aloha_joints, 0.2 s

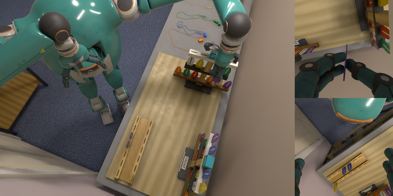R joints 123 45 -60 118 124 -97 4, 263 -16 380, 0 0 -100, -19 98 0, 126, tips 0 -75 146, 12 74 147, -12 74 147. L joints 73 99 -44 99 -80 94 139, 443 459 318, 17 2 -98, -45 89 -6, 0, tips 0 9 145, 12 -4 146, -12 -5 146. Torso joints 469. Base. Camera 664 57 985, -34 15 -93, 41 91 -1
[1.281, 1.730, -0.762, 1.721, -1.391, 1.647, 2.430, 0.00, 0.000, 0.009, 0.145, 0.012, -0.004, 0.146, -0.012, -0.005, 0.146, 2.150, 0.790, -1.049, 2.052, 2.167, -1.690, 0.075, 1.00, 0.000, -0.075, 0.146, 0.012, 0.074, 0.147, -0.012, 0.074, 0.147, 0.469, 0.000, 0.000, 0.000]

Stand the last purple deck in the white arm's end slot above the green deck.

[1.265, 1.815, -0.754, 1.613, -1.372, 1.680, 2.424, 0.00, 0.000, -0.001, 0.140, 0.012, 0.006, 0.142, -0.012, 0.003, 0.143, 2.150, 0.790, -1.049, 2.052, 2.166, -1.690, 0.075, 1.00, 0.000, -0.075, 0.146, 0.012, 0.074, 0.147, -0.012, 0.074, 0.147, 0.469, 0.000, 0.000, 0.000]
